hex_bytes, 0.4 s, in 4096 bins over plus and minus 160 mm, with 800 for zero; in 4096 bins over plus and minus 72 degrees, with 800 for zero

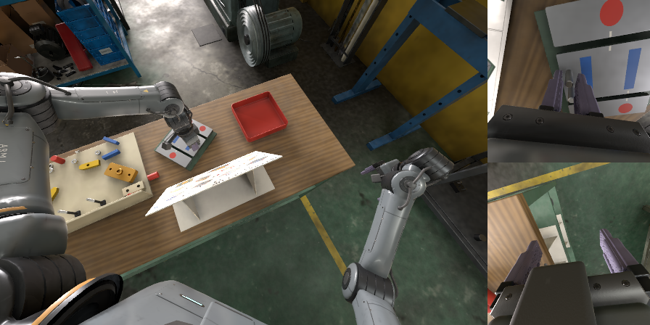R 475 652 168, 0 100 0, 35 0 -93, 94. L -219 717 358, 0 100 0, -65 0 76, 22. Base. Camera 778, 0 93 36, 100 0 0

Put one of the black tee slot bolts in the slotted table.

800800800800800800000A4B8486917FE7FD81DC53800800800
